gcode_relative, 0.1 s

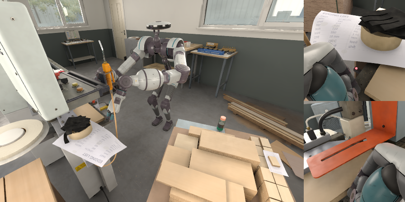R 981 -126 914, 56 36 -74, 51 -86 -2, 0, tips 30 54 100, 26 56 152, 8 55 93. L 1038 218 919, 20 -45 -87, -76 -64 15, 0, tips 29 -55 100, 25 -63 154, 9 -55 93. Base. Camera 1431 859 1461, -68 -51 -52, -58 81 -3

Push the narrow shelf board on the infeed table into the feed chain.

T1 M100 (index) -0.2 1.0 -0.1
T2 G91 G1 X10.8 Y-0.2 Z0.2
T2 M100 (index) 0.1 1.1 -0.2
